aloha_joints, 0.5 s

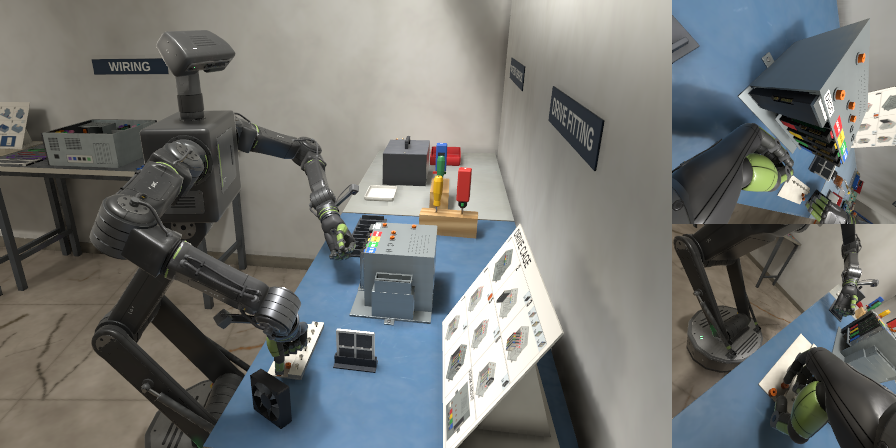R joints 52 90 -81 89 131 -69 -113, 292 -459 27, 0 1 -100, -6 100 1, 9, tips 18 30 107, 18 64 108, 6 43 74, -10 40 66, -21 39 60. L joints 63 40 -98 114 -147 17 -6, 408 -64 111, -1 -100 4, -53 4 85, 0, tips 15 -44 124, 21 -54 125, 4 -51 125, -13 -51 121, -28 -53 109. Torso joints 420. Base. Camera 457 -1319 676, -5 93 -37, 100 4 -3
[1.106, 0.706, -1.703, 1.985, -2.568, 0.293, -0.110, 0.00, 0.015, -0.044, 0.124, 0.021, -0.054, 0.125, 0.004, -0.051, 0.125, -0.013, -0.051, 0.121, -0.028, -0.053, 0.109, 0.899, 1.568, -1.419, 1.549, 2.285, -1.208, -1.965, 0.10, 0.018, 0.030, 0.107, 0.018, 0.064, 0.108, 0.006, 0.043, 0.074, -0.010, 0.040, 0.066, -0.021, 0.039, 0.060, 0.420, 0.000, 0.000, 0.000]

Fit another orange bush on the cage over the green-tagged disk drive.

[1.106, 0.706, -1.703, 1.985, -2.568, 0.293, -0.110, 0.00, 0.015, -0.048, 0.123, 0.021, -0.052, 0.125, 0.004, -0.050, 0.125, -0.013, -0.051, 0.121, -0.028, -0.053, 0.109, 0.887, 1.556, -1.428, 1.517, 2.285, -1.225, -2.011, 0.09, 0.018, 0.030, 0.107, 0.018, 0.064, 0.108, 0.006, 0.044, 0.074, -0.010, 0.040, 0.065, -0.021, 0.039, 0.060, 0.420, 0.000, 0.000, 0.000]
